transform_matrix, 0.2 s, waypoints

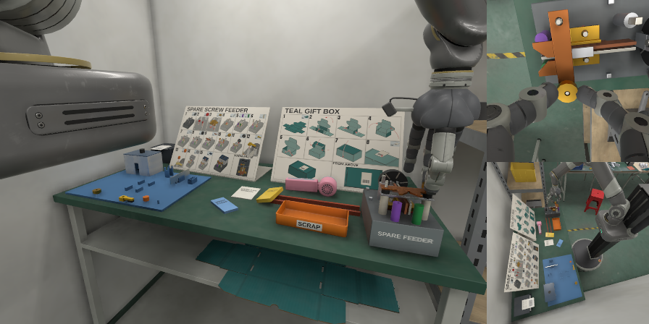R 489 -468 954, 0 0 -100, 100 -7 0, 20, tips 0 -23 176, 30 95 176, 0 20 178, -30 99 175. Base. Camera -98 -325 1130, 87 40 -27, 42 -91 -1
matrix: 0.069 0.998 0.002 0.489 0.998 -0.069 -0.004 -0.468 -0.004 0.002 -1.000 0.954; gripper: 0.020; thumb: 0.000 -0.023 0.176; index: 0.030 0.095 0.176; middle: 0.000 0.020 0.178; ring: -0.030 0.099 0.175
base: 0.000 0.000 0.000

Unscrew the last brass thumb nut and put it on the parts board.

matrix: -0.740 0.672 0.004 0.490 0.672 0.740 -0.002 -0.467 -0.004 0.001 -1.000 0.954; gripper: 0.005; thumb: 0.000 -0.012 0.172; middle: 0.000 0.005 0.172
